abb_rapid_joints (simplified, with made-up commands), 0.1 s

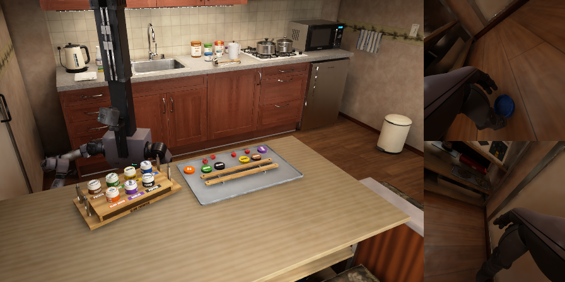R joints 20 67 133 -118 92 -141, 394 -304 437, 0 0 -100, 100 0 0, 96, tips 15 -12 123, 26 105 124, 5 106 125, -16 106 122, -40 102 103. L joints -12 24 103 49 -62 -47, 377 316 48, 0 0 -100, -71 70 0, 59, tips 15 -10 124, 24 -84 125, 5 -84 126, -11 -40 66, -27 -37 60. Torso joints 35. Base. Camera 1785 754 1673, -87 -9 -48, -10 99 1
T_ROB_R: MoveAbsJ [20.0,67.3,132.9,-118.0,92.2,-141.1], v10, fine, tool0;
T_ROB_R: g_MoveTo 96.0;
T_ROB_R: Set_thumb [15.0,-12.0,123.1];
T_ROB_R: Set_index [25.9,105.4,124.4];
T_ROB_R: Set_middle [5.0,106.3,125.3];
T_ROB_R: Set_ring [-16.1,106.2,121.7];
T_ROB_R: Set_little [-39.7,102.0,103.2];
T_ROB_L: MoveAbsJ [-12.5,23.5,102.6,49.0,-61.7,-46.7], v10, fine, tool0;
T_ROB_L: g_MoveTo 58.7;
T_ROB_L: Set_thumb [14.5,-10.1,124.5];
T_ROB_L: Set_index [23.8,-83.8,125.5];
T_ROB_L: Set_middle [5.0,-83.6,125.7];
T_ROB_L: Set_ring [-11.3,-39.7,66.2];
T_ROB_L: Set_little [-27.0,-37.5,59.9];
Set_torso [35.2];
Set_base [0.0,0.0,0.0];

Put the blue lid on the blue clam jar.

T_ROB_R: MoveAbsJ [20.1,67.2,133.0,-118.0,92.3,-141.0], v10, fine, tool0;
T_ROB_L: MoveAbsJ [-12.4,23.3,102.0,49.0,-61.4,-47.2], v30, fine, tool0;
T_ROB_L: g_MoveTo 58.8;
T_ROB_L: Set_thumb [15.3,-9.9,124.6];
T_ROB_L: Set_index [23.9,-84.0,125.5];
T_ROB_L: Set_middle [5.0,-83.6,125.8];
T_ROB_L: Set_ring [-11.4,-39.5,65.7];
T_ROB_L: Set_little [-27.0,-37.5,60.2];
